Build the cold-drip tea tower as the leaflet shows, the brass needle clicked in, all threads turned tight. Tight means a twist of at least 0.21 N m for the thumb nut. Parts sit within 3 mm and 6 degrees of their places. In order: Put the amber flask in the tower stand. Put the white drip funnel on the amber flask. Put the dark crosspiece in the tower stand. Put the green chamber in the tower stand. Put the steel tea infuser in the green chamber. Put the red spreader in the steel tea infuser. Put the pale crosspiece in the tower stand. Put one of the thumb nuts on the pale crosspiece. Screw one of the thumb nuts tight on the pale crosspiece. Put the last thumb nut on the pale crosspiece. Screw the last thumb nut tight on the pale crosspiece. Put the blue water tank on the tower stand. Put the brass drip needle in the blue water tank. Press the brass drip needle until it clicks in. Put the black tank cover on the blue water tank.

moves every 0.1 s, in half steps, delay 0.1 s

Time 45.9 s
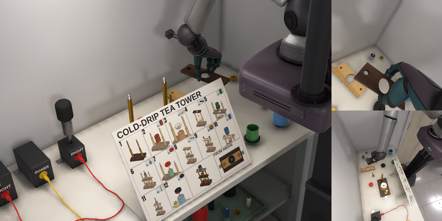C536 R522747643499600500556501583051t515513624i523579625m506579625r490542556l478542551e543614614

R437426446500450500500
R437426446500450500500
R437428446500450502500
R437430446500450500500
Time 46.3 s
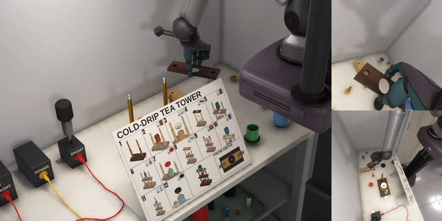C536 R511735635500600500531501595052t515512624i523579625m506579625r490543556l478542551e541603607

R437430446500450500500
R437432444500450500500
R437436444500450502500
R438440440500450502500
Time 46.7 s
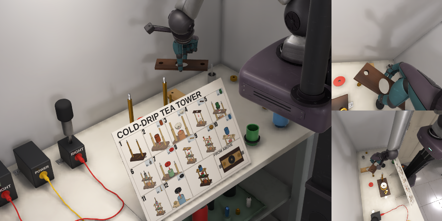C536 R501725626500600499504501600052t515512624i523579625m506579625r490543556l478542551e542594600

R438448438500450500500
R439454434500450500500
R438464430500450500500
R440472426500450500500e496484479
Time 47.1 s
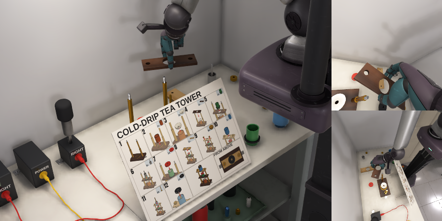C536 R491717616500600499477501597052t515512624i523579625m506579625r490543556l478542551e542588594

R441482422500448500500
R443488424500450500500
R448496427500454500500
R455504435500460500500
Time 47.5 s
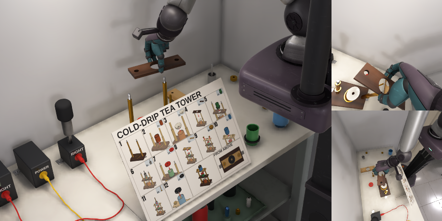C536 R481715605500600500451501587052t515512624i523579625m506579625r490543556l478542551e540587591

R465512447500468500500
R473520458500476502500
R482526474500484502500
R493528484
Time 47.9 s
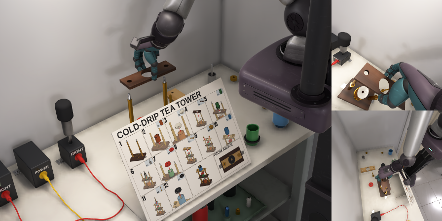C536 R476718597500600500439500579052t515512624i523579625m506579625r490543556l478542551e536589591

R497524493
R500516498
R502510498
Rt502543487
